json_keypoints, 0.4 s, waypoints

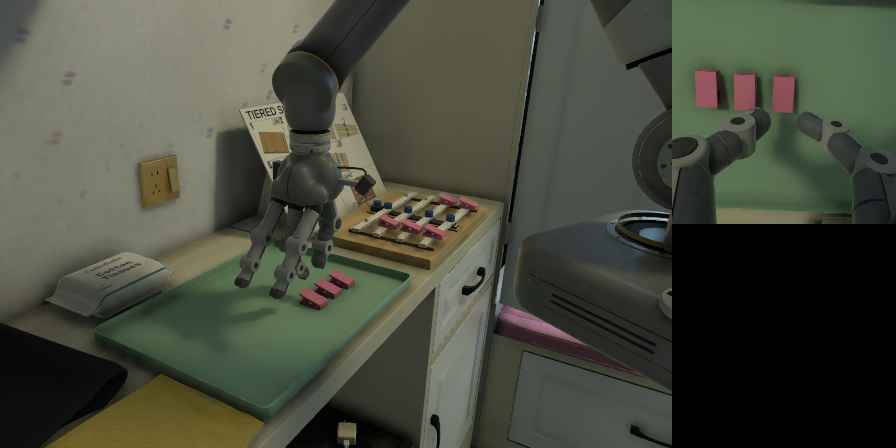R 432 291 81, 0 -1 -100, -47 88 -1, 22, tips 0 -24 176, 30 125 157, 0 21 178, -30 125 157. Base. Camera -228 649 418, 80 -49 -34, -51 -86 2
{"arm": {"points": [431.7, 293.0, 200.8, 441.6, 272.9, 81.0, 421.8, 309.7, 80.5], "thumb": [0.0, -23.8, 175.8], "index": [30.3, 124.9, 156.7], "middle": [0.0, 21.3, 178.0], "ring": [-30.3, 124.6, 157.0]}, "base": [0.0, 0.0, 0.000]}

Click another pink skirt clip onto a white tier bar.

{"arm": {"points": [431.4, 293.1, 191.7, 441.2, 274.2, 71.8, 421.3, 311.3, 71.7], "thumb": [0.0, -24.2, 175.8], "index": [30.3, 124.2, 156.7], "middle": [0.0, 22.1, 178.3], "ring": [-30.3, 124.5, 157.2]}}
